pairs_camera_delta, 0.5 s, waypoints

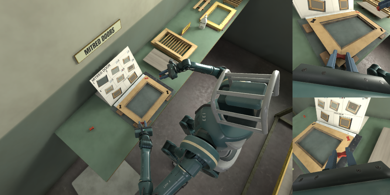R 110 -160 1232, -80 32 50, -8 -90 44, 27. L -27 175 1133, -11 -47 88, 99 -11 6, 27. Base. Camera 1131, 1 -44 -90

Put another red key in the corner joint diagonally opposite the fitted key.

R: grip=-27 | L: position x=+0 y=-2 z=-6 grip=+15 | base forward=+0 left=+0 turn_left=+0.0
